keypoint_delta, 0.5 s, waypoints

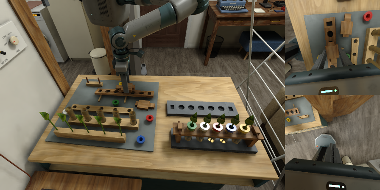R -532 226 945, 0 100 0, -90 0 43, 2. L -107 534 595, 0 100 0, -4 0 -100, 51. Base. Camera 1485, -4 71 70, 100 5 0

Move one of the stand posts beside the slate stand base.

R500500500504500498496500502 L706514497502499510501499490 B500500500
